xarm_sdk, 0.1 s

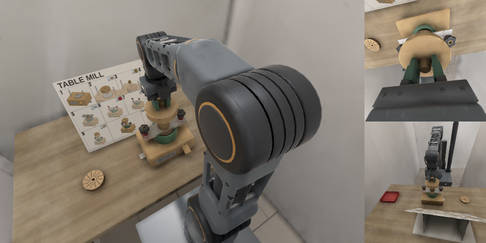R 411 -28 254, 1 0 -100, 0 -100 0, 29. Base. Camera 7 127 662, 56 -33 -76, -51 -86 0
arm.set_servo_cartesian([411.1, -27.9, 254.0, 179.7, -0.3, 0.0])
arm.set_gripper_position(263)
base.move(0.0, 0.0, 0.0)

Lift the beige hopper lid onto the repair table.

arm.set_servo_cartesian([411.0, -27.8, 253.9, 179.7, -0.3, 0.0])
arm.set_gripper_position(0)
